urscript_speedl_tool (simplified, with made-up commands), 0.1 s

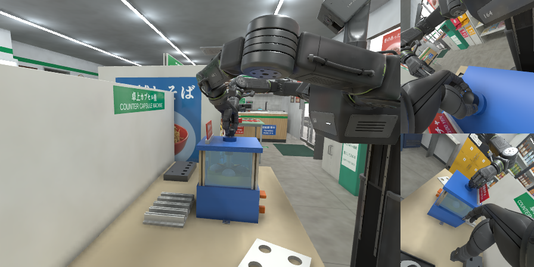R 154 90 1006, -1 100 0, -41 -1 -91, 70, tips 13 -2 104, 20 80 105, 5 80 105, -9 34 56, -18 33 50. L 107 101 760, 3 100 -1, -64 1 -77, 23, tips 13 -21 105, 17 -57 105, 3 -56 105, -11 -50 102, -23 -52 91. Base. Camera 1142, 0 14 99, 100 -1 0

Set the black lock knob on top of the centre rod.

right: speedl(in_tool([0.000, 0.000, 0.000, 0.00, 0.00, 0.00]), a=5)
right: rq_move(33)
right: set_thumb([0.000, 0.000, 0.000])
right: set_index([0.000, 0.000, 0.000])
right: set_middle([0.000, 0.000, 0.000])
right: set_ring([0.000, 0.000, 0.000])
right: set_little([0.000, 0.000, 0.000])
left: speedl(in_tool([0.006, 0.005, -0.004, 0.00, 0.00, 0.00]), a=5)
left: rq_move(228)
left: set_thumb([0.000, 0.000, 0.000])
left: set_index([0.000, 0.000, 0.000])
left: set_middle([0.000, 0.000, 0.000])
left: set_ring([0.000, 0.000, 0.000])
left: set_little([0.000, 0.000, 0.000])
set_base([0.000, 0.000, 0.00])
